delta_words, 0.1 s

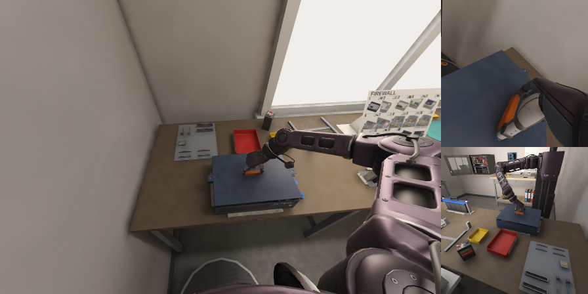R 131 542 344, 0 100 0, -100 0 -9, 46, tips 13 -1 106, 13 77 106, 5 38 53, -8 34 48, -18 35 43. Base. Head -12 48. Camera 657, 0 74 67, 100 0 0

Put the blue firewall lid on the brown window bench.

R up 10 tipaway 0 close 15t500517501i501479499m500500500r500501499l500500500 B500500500
